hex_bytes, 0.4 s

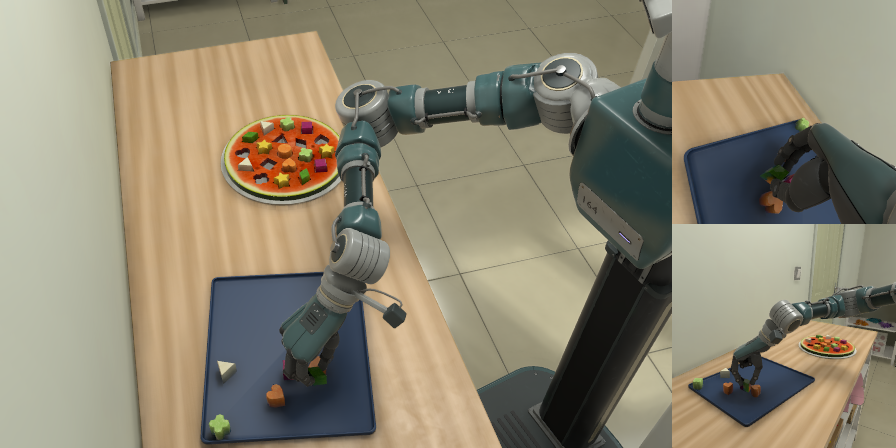R -38 1003 592, 0 100 0, -77 0 -64, 15, tips 15 31 124, 23 61 125, 6 60 125, -10 41 57, -21 40 52. Base. Camera 1067, 0 74 67, 100 0 0

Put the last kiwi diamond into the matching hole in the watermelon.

4A85856E07F580490DFF48008008008008008008008008007F68147E97FB80C7F7800800800
